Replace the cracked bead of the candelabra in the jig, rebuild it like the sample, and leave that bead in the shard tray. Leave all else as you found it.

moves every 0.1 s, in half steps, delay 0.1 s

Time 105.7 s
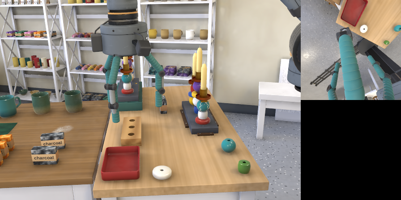C520 R485568417500600500531500595128e536469399

hold
R500494500
R500482500e500482500
R500464500e500464500
R500452500e500454500
R500448500e503454499
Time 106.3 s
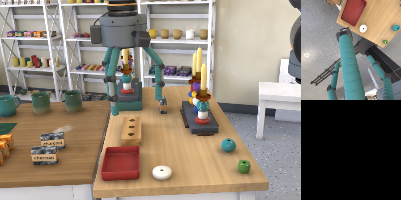C520 R485564417500600500531500595128e537465399

R500454500e502456501
R500462500e500460500
R500476500e496466500
R500490500
hold
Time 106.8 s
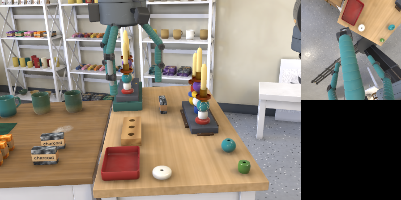C520 R485552417500600500531500595128e537454399

hold
hold
hold
R501496503500542500460
R501492507498586499460
R501488512498604499460
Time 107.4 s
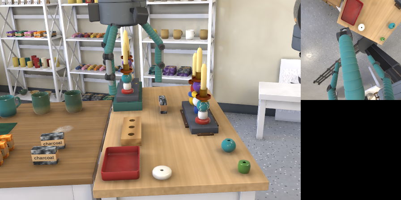C520 R485552417500600500542500591127e537453399

R504484515500604500460
R505480518501604498460
R506478521501604498460
R504478520500604500460
R504478520502604501460
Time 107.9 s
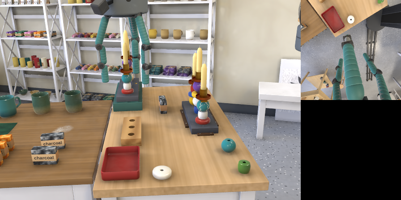C520 R486548422500600500599500517089e537454400

R504480520501604498463
R504484515501604498500
R502488514500604500500
R501488512500604500500
R502488510501604498500
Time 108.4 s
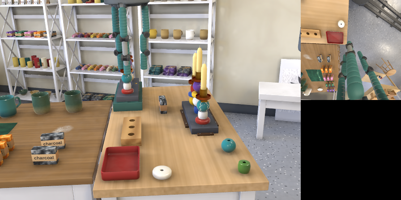C520 R487543426500600500576500435048e539454400

R503492508501604498500
R502496505500604500500
R501496503500598500500
R500498500501560498500
R500498500501522498500
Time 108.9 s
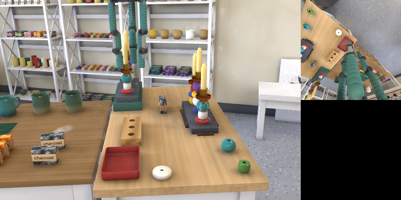C520 R488541428500600500481500402042e539456400

hold
hold
B500499499
B500495492
B500487480
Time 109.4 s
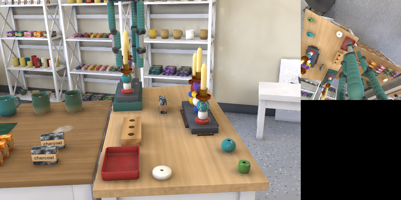C520 R488541428500600500472500404043e538456400

B500477465
B501468451
B503460440
R500502504 B504454432
B507452428
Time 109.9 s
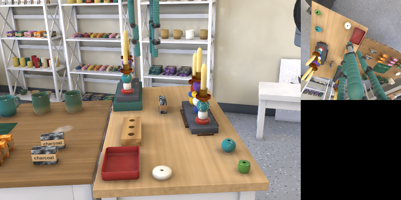C520 R499541461500600500459500409043e545456425

B510452427
B512454429
B513458433
B514464441
B513471452
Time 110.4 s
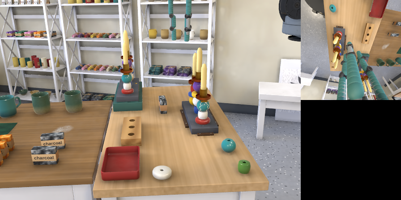C520 R526541514500600500438500421042e564456472

B510479466
R498498494502500500500 B506488480
hold
hold
hold
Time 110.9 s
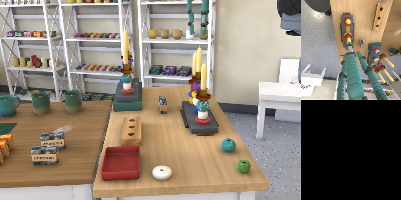C520 R544541542500600499428499431043e574456491

hold
hold
hold
hold
hold
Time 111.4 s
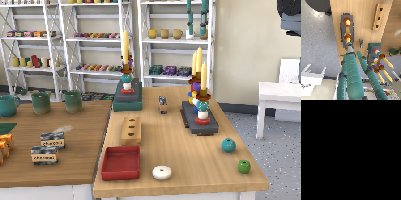C520 R544541541500600500428500431042e573456490

E505501
E525507
E557517
E591527
E618535
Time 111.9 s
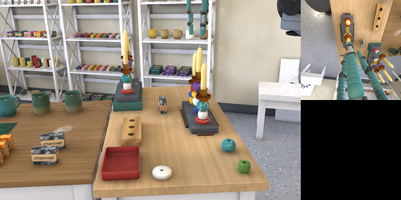C520 R543541541500600500428500431043e573456490

E631538
E628537
E609532
E576522
hold
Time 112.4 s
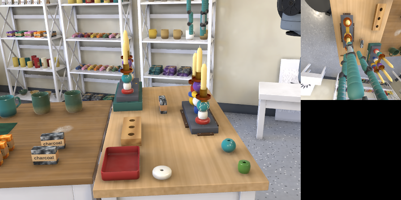C520 R543541541500600500428500431043e573456490

hold
hold
hold
hold
hold
hold
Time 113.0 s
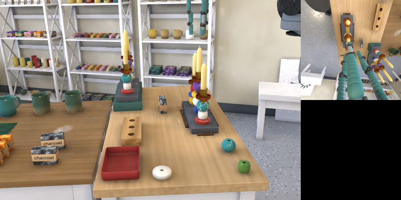C520 R543541541500600500428500431043e573456490

R503518503
R507538507500502500500
R507548510500504500500
R505548509
R503558506500502500500
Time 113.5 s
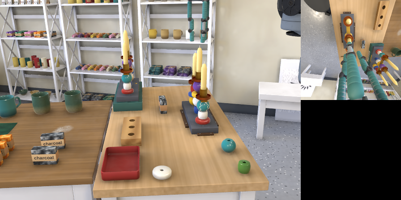C520 R545548542500600500427500432043e573458492

R500570500500502500500
R500576500500504500500
R499576501
R501574501
R500570500503502500500
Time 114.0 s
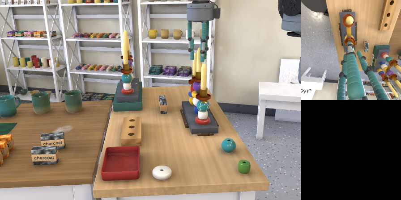C520 R545566542500600499425500433042e570465496

R500562500501504499500
R499550499500504500500
R501534501
R501522501501502501500
R500510500
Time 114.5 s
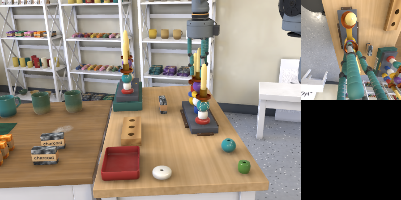C520 R545581542500600499424500435043e567472500

hold
hold
R500500500500500500477
hold
hold
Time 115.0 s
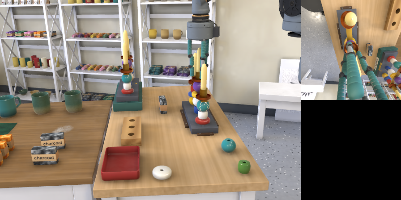C520 R545582542500600500423500436042e567473500

hold
hold
hold
hold
hold
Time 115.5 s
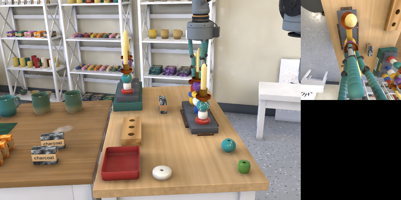C520 R545582542500600500424500435027e567473500

hold
hold
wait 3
R500498506500502500490
hold
hold
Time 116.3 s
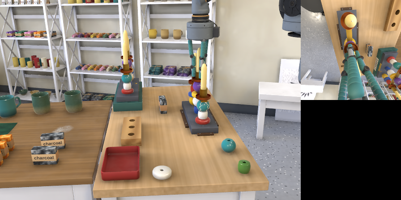C520 R545582542500600499424500435026e567473500

hold
hold
R501498504501492499500
R501498501500476500500
R500498500501442501500
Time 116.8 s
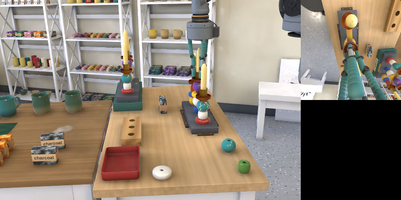C520 R545582542500600500426500432026e567473500

R501498501501412501500
R501498501500396500500
R501498501500394500500
R501498501500394500500
R501498501499396501500
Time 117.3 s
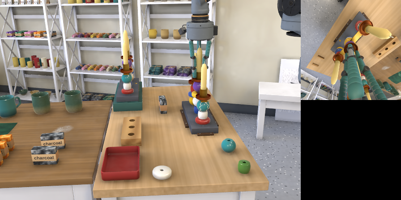C520 R545582542500600500501500400026e567471501

R501498501499396501500
R501498501499394501500
R501498501499394501500
R501498501499394501500
R501498501499396501500
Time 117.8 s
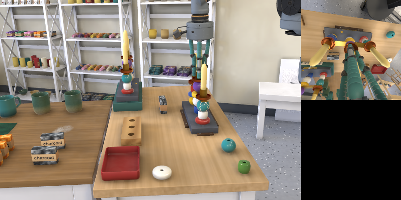C520 R545582542501600500578500437026e567469503

R501498501499396501500
R501498501499396501500
R501498501499394501500
R501498501499394501500e503498503
R501496501499396501500
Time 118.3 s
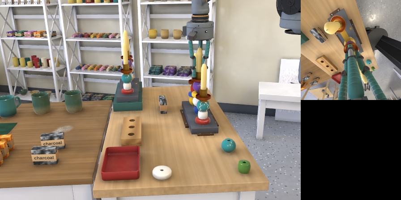C520 R545582542500600500592500538025e568467505

R501496501500396500500
R501496501500394500500
R501496501500394500500
R501496501500394500500
R501496501500396500500
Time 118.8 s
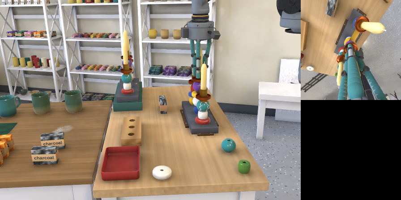C520 R545582542500600500521500598025e568466507

R501496501500394500500
R501496501500394500500
R501496501499396501500
R501496501499396501500
R501496501500396500500
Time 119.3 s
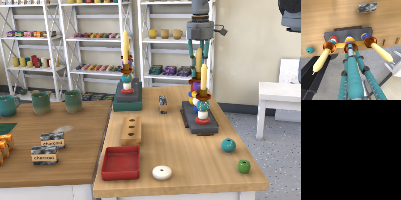C520 R545582542500600500431500572025e569465509

R501496501500394500500
R501496501500400500500
R501496501500438500500
R501496501500478500500
hold
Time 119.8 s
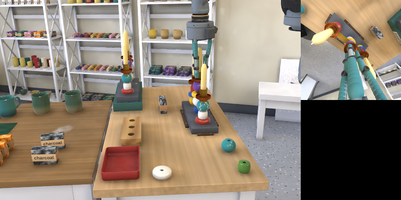C520 R545582541500600500400500504025e571464511

hold
R501496501500520500510
R500496500500542500500
R500498500500574500500
R499502499500598500500
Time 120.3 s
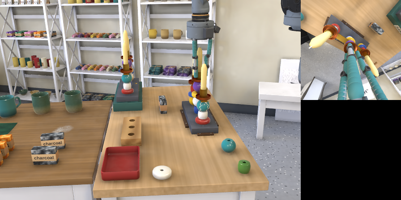C520 R545581542500600500403500524035e571464511

R499502499500610500500
R500500497499612499500
R501500499499612499500
R500500500500610500500
R499500501501612499500e493506484
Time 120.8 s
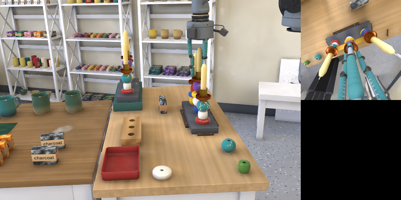C520 R545582542500600500470500595036e569465509

R500500500501612499500
R500500497500612500500
R500500500500612500500
R501500501500612500500
R500502500500612500500
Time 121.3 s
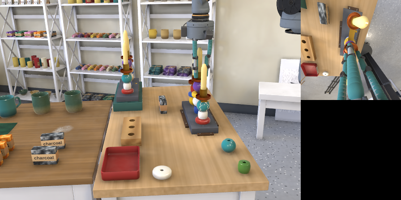C520 R545582542500600500567500574036e568466506

R499500499500612500500
R499500499500612497500
R500500500500612497500
R500500500500612500500
R500500500500612500500
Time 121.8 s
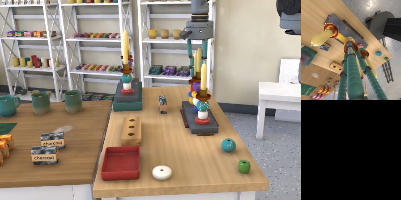C520 R545582541500600500598500480036e567468504

R500500500501612499500
R500500500501612499500
R500500500501612499500
R500500500500612500500
R500500500500612500500e499514487
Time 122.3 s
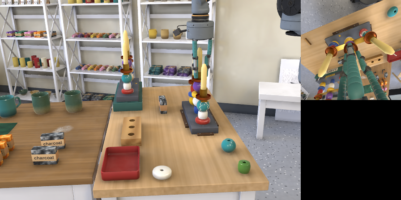C520 R545582541500600500532500405036e567469502

R500500500500610500500
R499500499501608499487
R500500500500584497500
R500502500499548499500
R501500501500484500500
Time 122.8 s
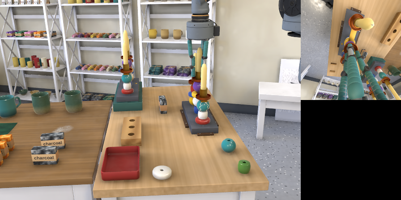C520 R545582542500600500447500416027e567472500

R500500500500424500500
R500500500500394500500
R500500500500388500495
R500500500499388501500
R500500500499390501500
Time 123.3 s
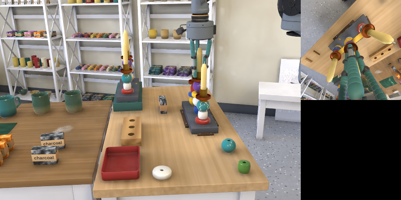C520 R545582542500600500518500402026e567471501

R500500500499390501500
R500500500499390501500
R500498500499390501500
R500498500499390501500
R500498500499390501500
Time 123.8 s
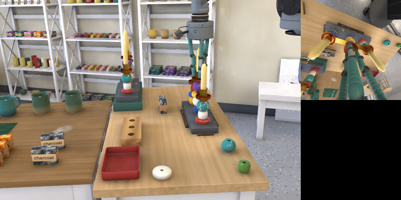C520 R545582542500600500593500465026e567468503

R500498500499390501500
R500498500499390501500
R500498500499388501500
R500498500500390500500
R500498500500390500500
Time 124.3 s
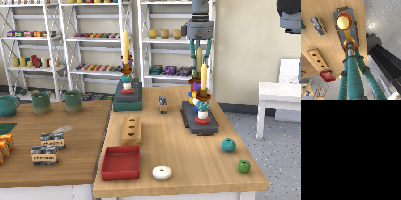C520 R545582542500600500579500562026e568466506

R500498500500390500500
R500498500500390500500
R500498500500390500500
R500498500499390501500e503498503
R500496500499390501500
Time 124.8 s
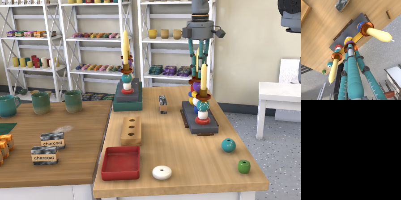C520 R545582542500600500489500599026e569465508

R500496500500390500500
R500496500500388500500
R500496500500388500500
R500496500500390500500
R500496500500398500500
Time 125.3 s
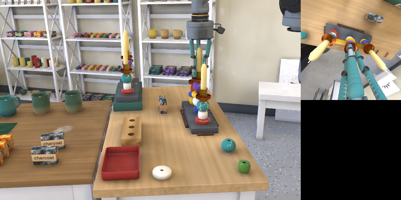C520 R545581542500600500409500542026e570464510

R500496500500434500500
hold
hold
hold
R500496500500518500510
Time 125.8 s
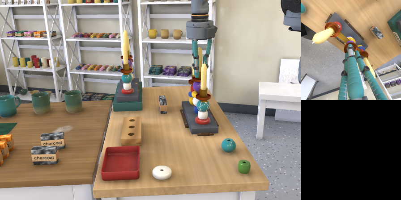C520 R544581542501600500400501504026e570464510

R500498500500540500500
R500498500500572500500
R501500499500598500500
R500502497500610500500
R501502499500612500500
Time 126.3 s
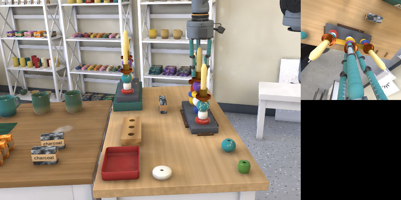C520 R544581542500600500414500551036e570464510

R500500500500612500500
R500500500500612500500
R500500500499612499500
R500500500500612497500
R500500500501612499500e493508484
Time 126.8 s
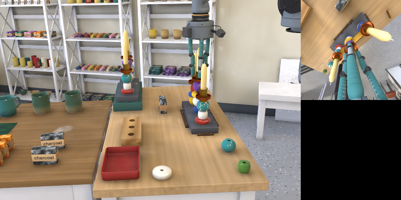C520 R545581542500600500510500599036e569465508

R500500500500612500500
R500500500500612500500
R500500500501612499500
R500500500501614499500
R500500500500612500500
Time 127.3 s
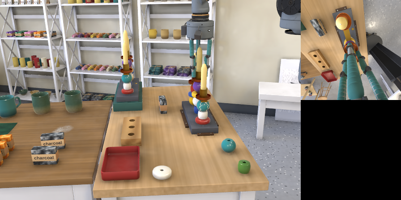C520 R545581542500600500591500541036e568467505

R500500500500612500500
R500500500500612500500
R500500500501612499500
R500500500501612499500
R500500500500612500500
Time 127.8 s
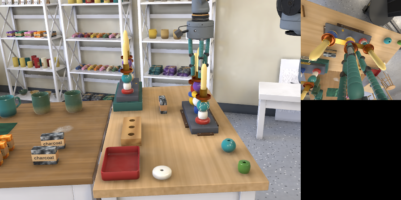C520 R545581541500600500582500442036e568468503

R500500500500612500500
R500500500499612499500
R499500501500612500500
R499502499501612499500
R500500500501608499486e498512486
